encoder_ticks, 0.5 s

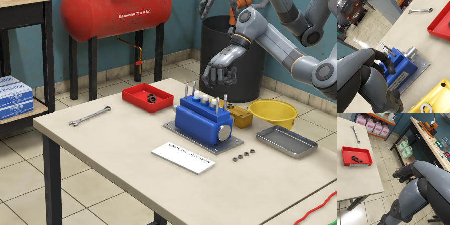R joints 9 10 -18 135 -2 -106 22, 480 -175 263, 0 0 -100, 100 0 0, 96, tips 17 -13 122, 29 106 123, 6 107 125, -18 107 121. L joints 23 32 -55 115 0 -110 90, 482 133 123, -8 11 -99, -81 -58 0, 19, tips 17 -22 108, 26 -70 109, 6 -43 75, -13 -40 66. Torso joints 739. Base. Camera 633 1745 787, 0 -90 -43, -100 -3 5
2154,2157,1848,3584,2031,842,2297,96,17,-13,122,29,106,123,6,107,125,-18,107,121,2310,2407,1428,3353,2047,795,3070,19,17,-22,108,26,-70,109,6,-43,75,-13,-40,66,739,0,0,2048

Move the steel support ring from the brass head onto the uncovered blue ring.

2153,2157,1847,3583,2030,843,2297,96,17,-13,122,29,106,124,6,107,125,-18,107,121,2272,2367,1329,3300,1988,829,3155,19,17,-22,109,26,-70,109,6,-44,75,-13,-40,66,740,0,0,2048
